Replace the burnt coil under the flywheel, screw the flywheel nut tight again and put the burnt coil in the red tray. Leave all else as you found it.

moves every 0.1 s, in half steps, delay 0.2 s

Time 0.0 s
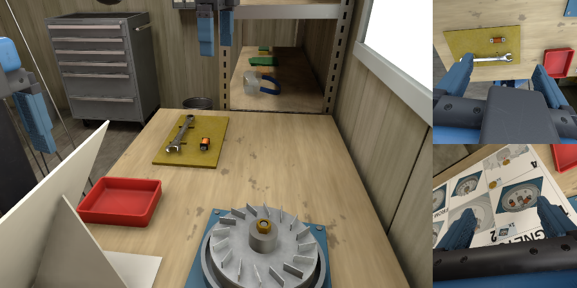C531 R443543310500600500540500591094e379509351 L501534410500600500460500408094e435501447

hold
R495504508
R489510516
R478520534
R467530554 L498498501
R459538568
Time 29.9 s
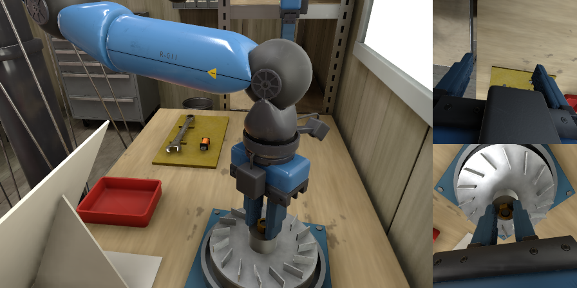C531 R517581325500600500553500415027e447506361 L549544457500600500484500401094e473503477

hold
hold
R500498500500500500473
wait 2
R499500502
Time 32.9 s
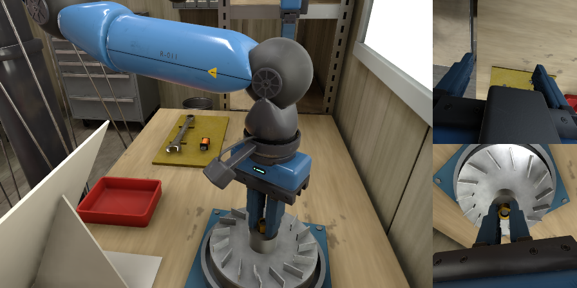C531 R517581325500600500411500546018e447506361 L549544457500600500484500401094e473503477

R498500501500394500500
R498500501500394500500
R498500501500394500500
R498500501500396500500
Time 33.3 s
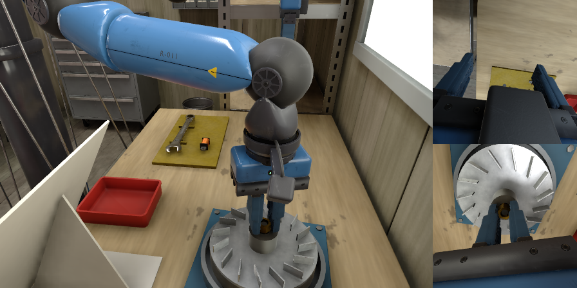C531 R517581325500600500406500467018e447506361 L549544457500600500484500401094e473503477

R498500501500420500500
R498500501500460500500
hold
hold
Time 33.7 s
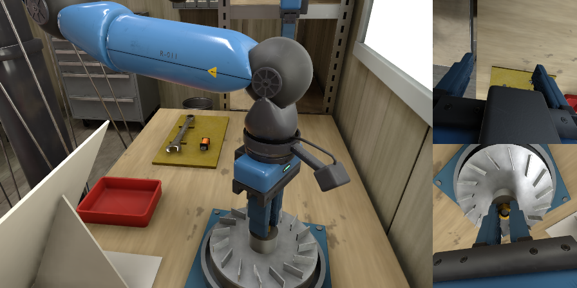C531 R517581325500600500439500421018e447506361 L549544457500600500484500401094e473503477

R498500501500500500510
R498500501500500500509
hold
hold
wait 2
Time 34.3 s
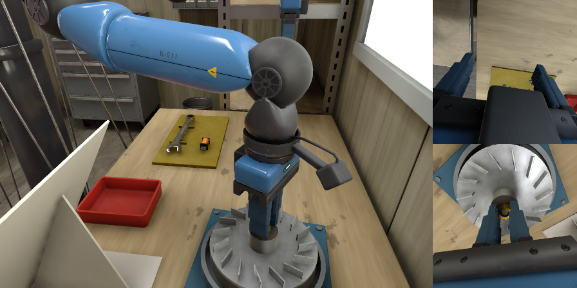C531 R517581325500600500439500421028e447506361 L549544457500600500484500401094e473503477

R500498500500508500500
R500498500500546500500
R502498499499584498500
R500500500500602500500
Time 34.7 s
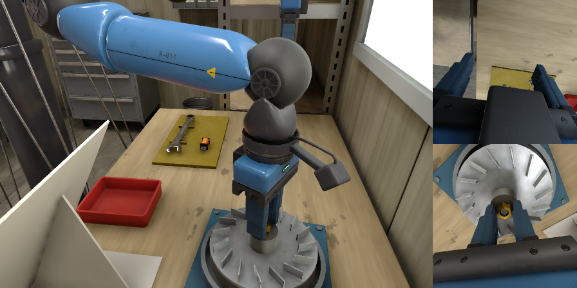C531 R517581325500600500428500431027e447506361 L549544457500600500484500401094e473503477

R498500501500606500500
R500498500500606500500
R500500500500606500500
R500500500500604500500
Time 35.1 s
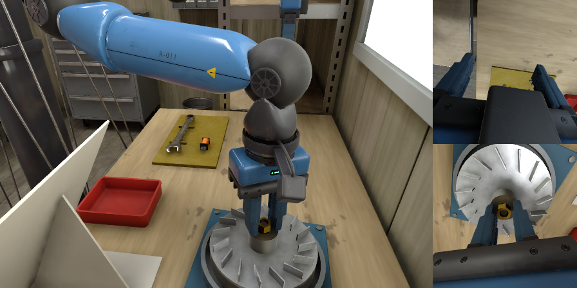C531 R517581325500600500400500493027e447506361 L549544457500600500484500401094e473503477

R500500500500604500500
R500498500500606500500
R500498500500606500500
R498500501500606500500
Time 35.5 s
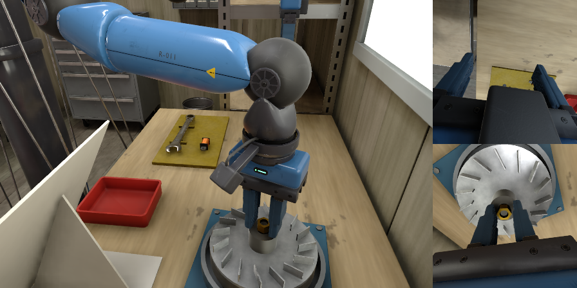C531 R517581325500600500433500574027e447506361 L549544457500600500484500401094e473503477

R498500501500604500500
R500500500500604500500
R500498500500606500500
R500498500500606500500
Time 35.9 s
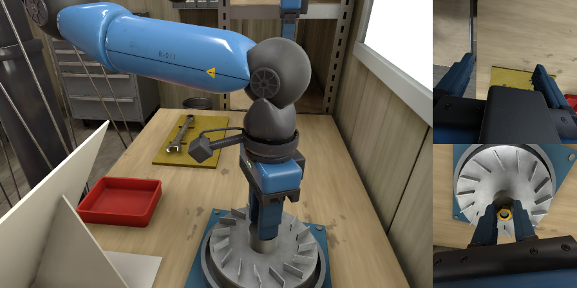C531 R517581325500600500506500600027e447506361 L549544457500600500484500401094e473503477

R501500502500606500500
R501500502500606500500
R500500500500606500500
R498498499500604500500
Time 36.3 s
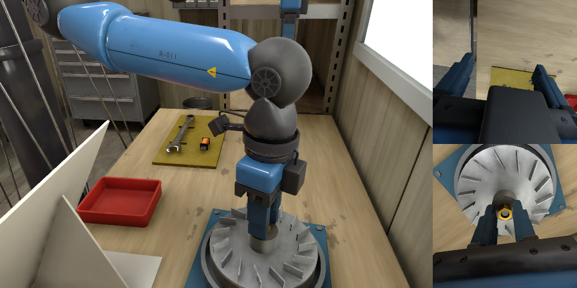C531 R517581325500600500570500572027e447506361 L549544457500600500484500401094e473503477

R498498501499604498500
R500500500499606498500
R500500500500606500500
R500498500500606500500
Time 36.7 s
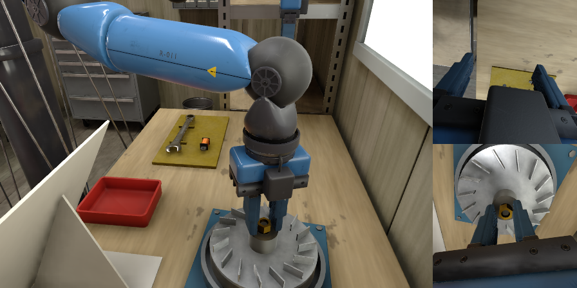C531 R517581325500600500600500500027e447507361 L549544457500600500484500401094e473503477

R500500500500606500500
R500500500500604500500
R500498500500598500500
R498498501499562498500
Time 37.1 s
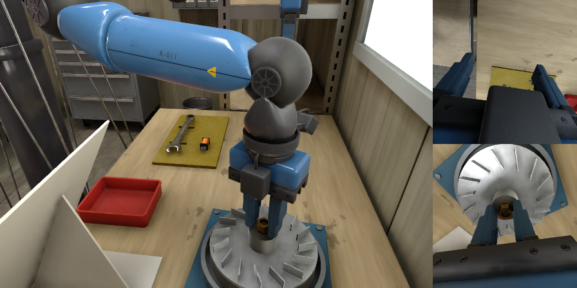C531 R517581325500600500569500427027e447506361 L549544457500600500484500401094e473503477

hold
R498500501500502500500
R502500499500500500473
hold
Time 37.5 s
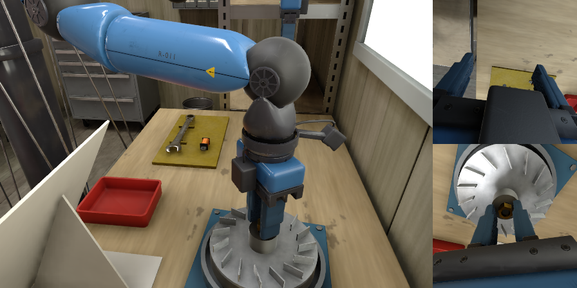C531 R517581325500600500538500407027e447507361 L549544457500600500484500401094e473503477

hold
hold
hold
hold
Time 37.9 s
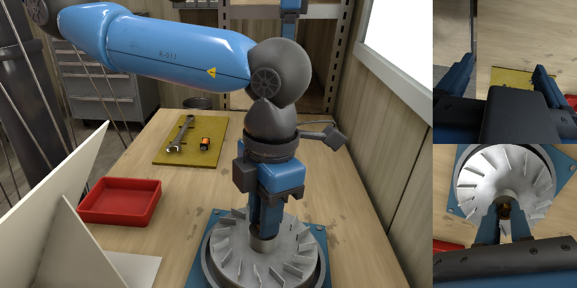C531 R517581325500600500537500407019e447506361 L549544457500600500484500401094e473503477

R499498502500492500500
R499498502500454500500
R499498502500416500500
R499498502500398500500
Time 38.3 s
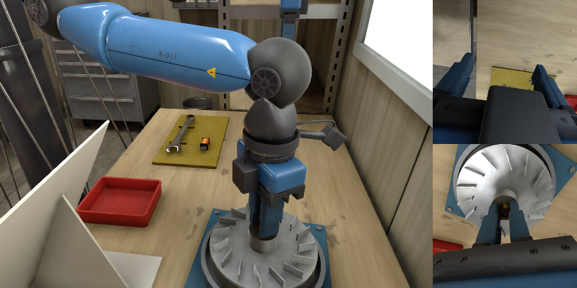C531 R517581325500600500551500414018e447507361 L549544457500600500484500401094e473503477

R499498502501394502500
R499498502501394502500
R499498502500394500500
R499498502500394500500
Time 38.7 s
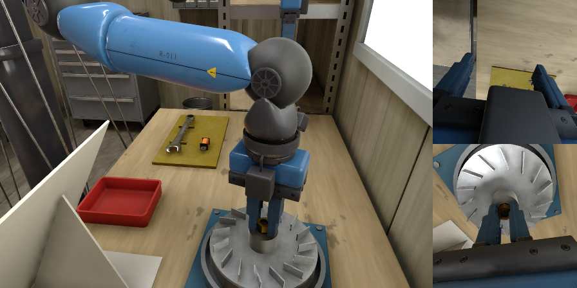C531 R517581325500600500599500485018e447506361 L549544457500600500484500401094e473503477

R499498502501394502500
R499498502501394502500
R497498503500394500500
R497498503500394500500
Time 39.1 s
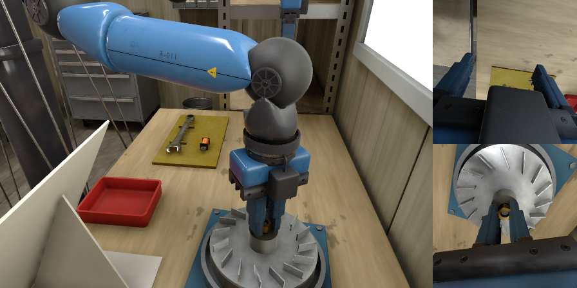C531 R517581325500600500585500553018e447506361 L549544457500600500484500401094e473503477

R497498503501394502500
R497498503501394502500
R497498503500394500500
R497498503500394500500
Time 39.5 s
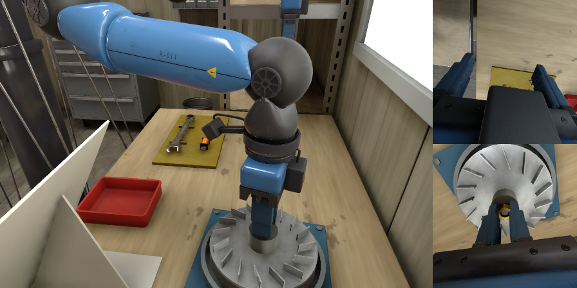C531 R517581325500600500511500599018e447506361 L549544457500600500484500401094e473503477

R496498501501394502500
R496498501500394500500
R498498501500394500500
R498498501498394501500
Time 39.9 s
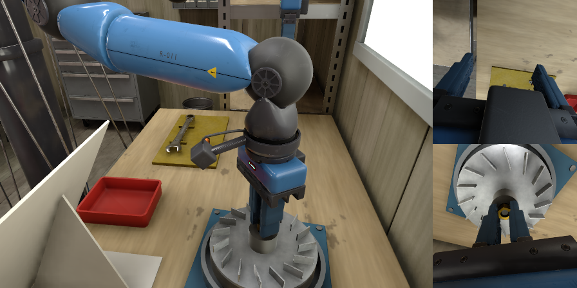C531 R517581325500600500444500583018e447506361 L549544457500600500484500401094e473503477

R498498501498394501500
R498498501500394500500
R498498501500394500500
R498498501498396501500
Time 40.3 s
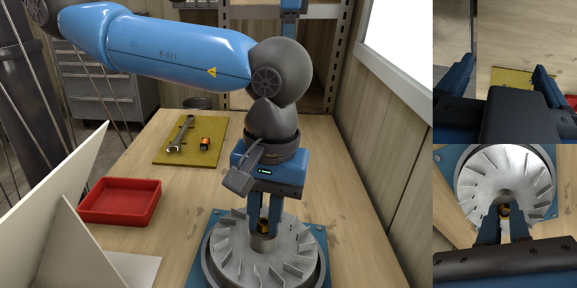C531 R517581325500600500401500516018e447506361 L549544457500600500484500401094e473503477

R498498501500394500500
R498498501500394500500
R498498501500402500500
R498498501500440500500
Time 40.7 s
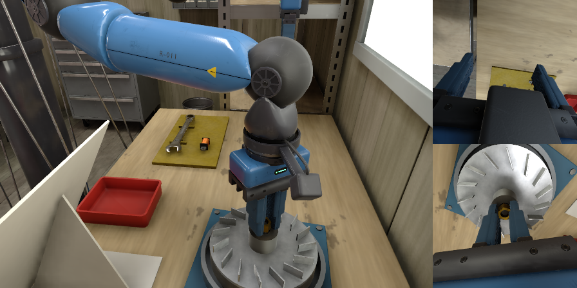C531 R517581325500600500426500433018e447506361 L549544457500600500484500401094e473503477

R498498501500480500500
hold
hold
R498498501500500500510
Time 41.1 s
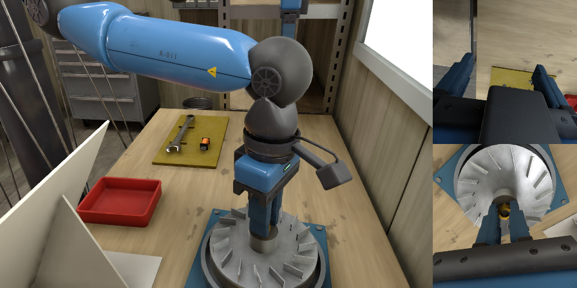C531 R517581325500600500439500421018e447506361 L549544457500600500484500401094e473503477

R498498501500500500509
hold
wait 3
R500500500500508500500
R500500500500544500500
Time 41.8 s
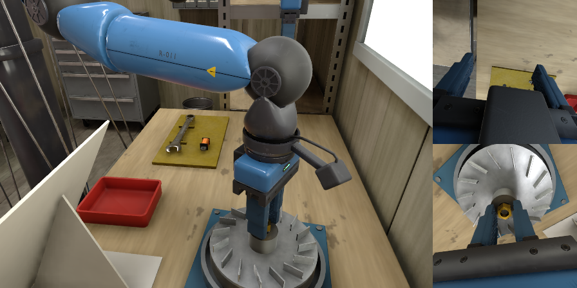C531 R517580325500600500439500421027e447506361 L549544457500600500484500401094e473503477

R500500500500584500500
R500500500500602500500
R500498500500604500500
R500498500500606500500
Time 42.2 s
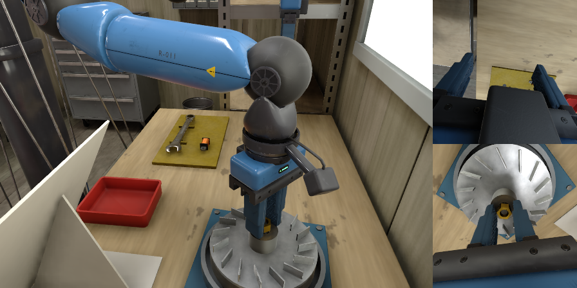C531 R517581325500600500411500454027e447506361 L549544457500600500484500401094e473503477

R499500502500606500500
R499500502500606500500
R500498500500606500500
R500498500500606500500
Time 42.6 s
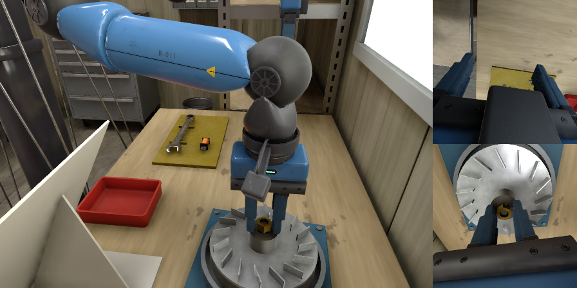C531 R517581325500600500405500532027e447507361 L549544457500600500484500401094e473503477

R500500500500604500500
R500500500500604500500
R500498500500606500500
R500498500500606500500
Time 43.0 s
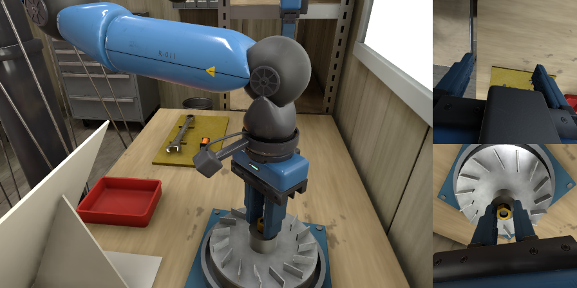C531 R517581325500600500457500590027e447507361 L549544457500600500484500401094e473503477

R500500500500604500500
R500500500500606500500
R498500501500606500500
R498498501502606499500
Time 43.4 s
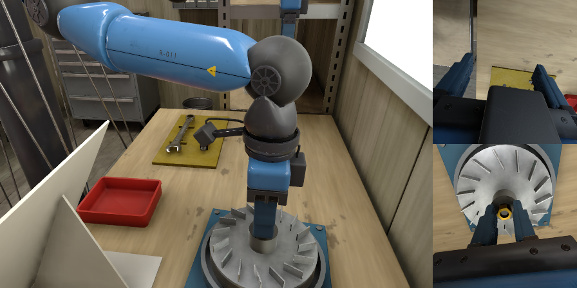C531 R517581325500600500545500589027e447506361 L549544457500600500484500401094e473503477

R500500500502604499500
R500500500500604500500
R500498500500606500500
R498498501500606500500
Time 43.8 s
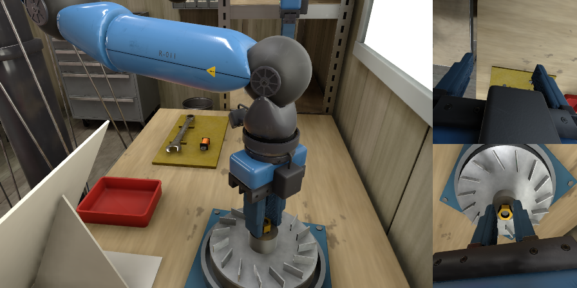C531 R517581325500600500596500530027e447506361 L549544457500600500484500401094e473503477

R498500501500606500500
R500500500500606500500
R500500500500606500500
R500500500500604500500
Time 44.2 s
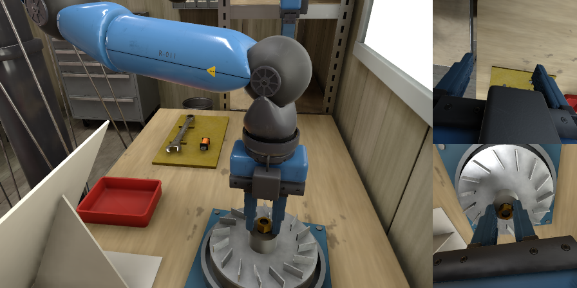C531 R517581325500600500587500451027e447506361 L549544457500600500484500401094e473503477

R498500501500598500500
R500498500500562500500
hold
hold
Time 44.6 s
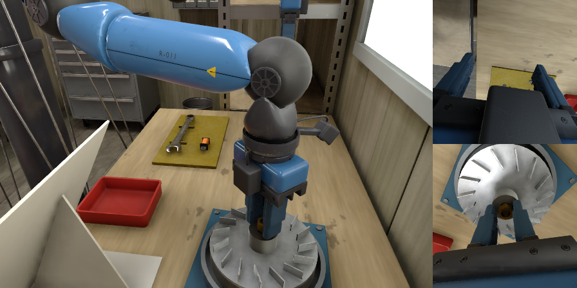C531 R517581325500600500541500409027e447506361 L549544457500600500484500401094e473503477

R498500501500500500473
hold
hold
hold
hold
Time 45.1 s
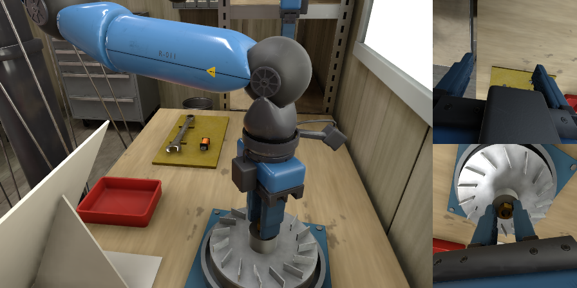C531 R517581325500600500538500407021e447506361 L549544457500600500484500401094e473503477

hold
R499498502500492500500
R499498502500454500500
R499498502500416500500
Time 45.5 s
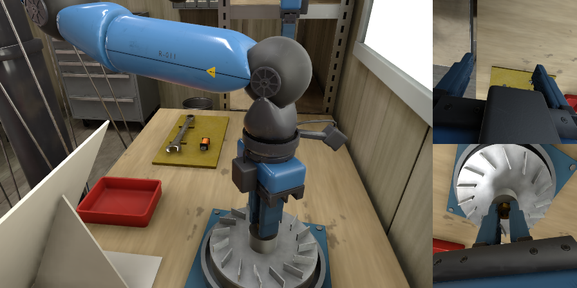C531 R517581325500600500538500408018e447506361 L549544457500600500484500401094e473503477

R499498502500398500500
R499498502500394500500
R499498502500392500500
R499498502500392500500
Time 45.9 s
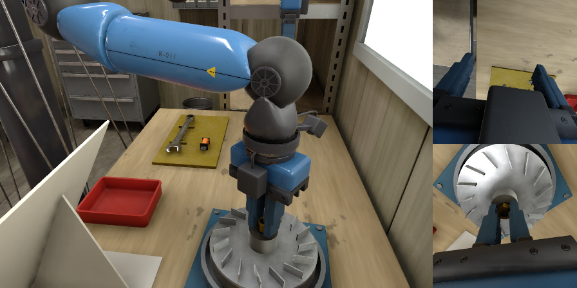C531 R517581325500600500590500456018e447506361 L549544457500600500484500401094e473503477

R499498502500394500500
R497498503500394500500
R497498503500392500500
R497498503500392500500
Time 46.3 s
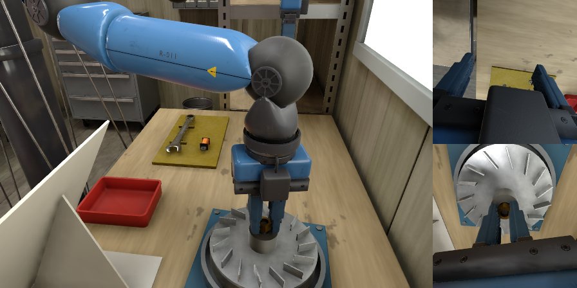C531 R517580325500600500597500524018e447506361 L549544457500600500484500401094e473503477

R497498503500392500500
R497498503500394500500
R497498503500394500500
R497498503500392500500
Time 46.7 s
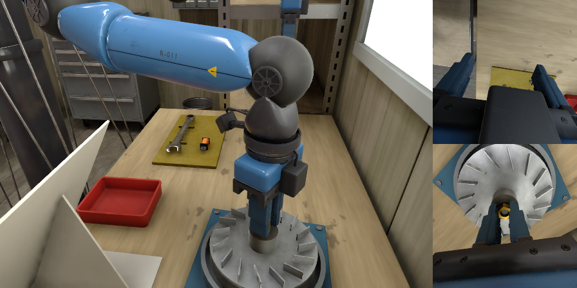C531 R517580325500600500540500591018e447506361 L549544457500600500484500401094e473503477

R497498503500392500500
R496498501500394500500
R496498501500394500500
R496498501500392500500
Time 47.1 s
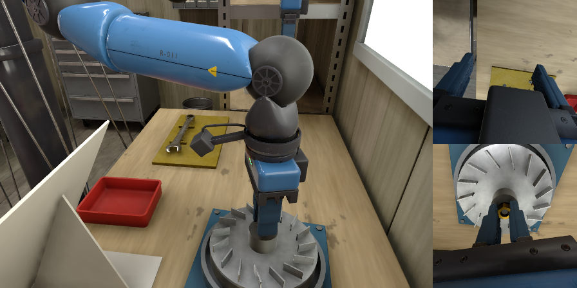C531 R517580325500600500462500592018e447506361 L549544457500600500484500401094e473503477

R496498501500392500500
R496498501498394501500
R496498501498394501500
R498498501500392500500
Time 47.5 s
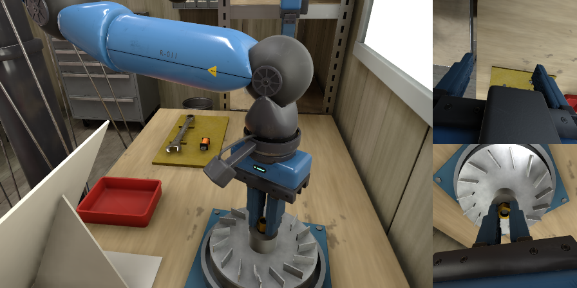C531 R517580325500600500407500537018e447506361 L549544457500600500484500401094e473503477

R498498499500392500500
R498498499500394500500
R498498501500396500500
R498498501500402500500
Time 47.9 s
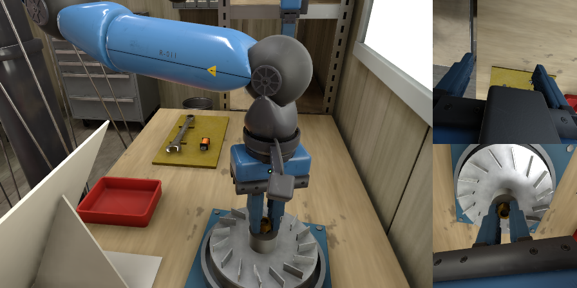C531 R517580325500600500410500457018e447506361 L549544457500600500484500401094e473503477

R498498501500440500500
R498498501500480500500
R500498500500496500500
hold
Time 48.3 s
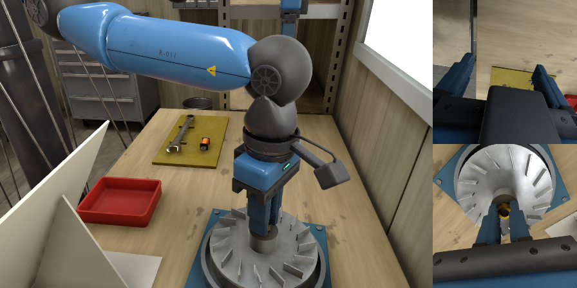C531 R517580325500600500438500421018e447507361 L549544457500600500484500401094e473503477

hold
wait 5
R502498499500500500510
R502498499500500500509
hold
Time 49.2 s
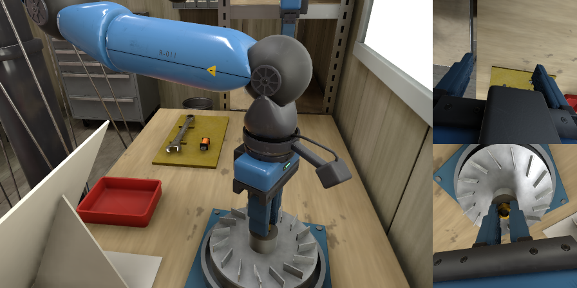C531 R517580325500600500439500421018e447506361 L549544457500600500484500401094e473503477

R500500500
R498502501500526500500
R498500501500570500500
R498498501500600500500
